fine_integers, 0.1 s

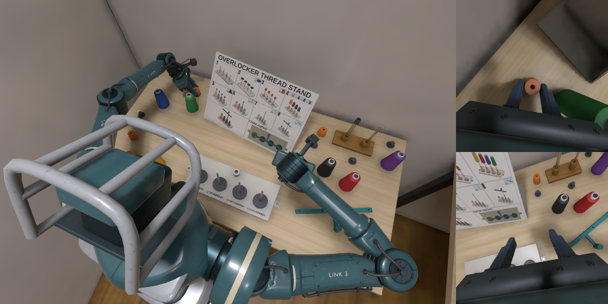R 408 -220 214, 50 0 -87, 0 -100 0, 67. L 641 327 32, 21 -36 -91, -86 -50 0, 33. Base. Camera 41 -216 963, 37 24 -90, 46 -88 -5
40790,-22047,21360,-30344,-66,-8071,6711,64094,32655,3185,24967,-14332,5487,3269,0,0,0

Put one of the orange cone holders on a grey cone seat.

40805,-22043,21334,-30345,-67,-8067,6711,64083,32652,3795,25004,-14283,5486,0,-7,-1,0
